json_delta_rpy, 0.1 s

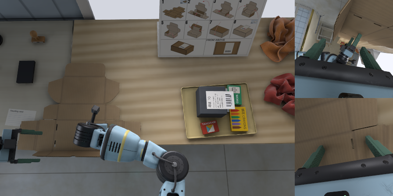R 566 -1 17, 28 0 -96, 1 -100 0, 110. L 478 206 106, 1 -85 -53, 100 6 -8, 92. Base. Camera 411 -213 1023, 27 0 -96, -1 -100 0

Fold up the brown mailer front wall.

{"left": {"position": {"x": 24.8, "y": 14.1, "z": -2.6}, "rotation": {"roll": 0.2, "pitch": 3.2, "yaw": 1.6}, "grip": 0.91}}
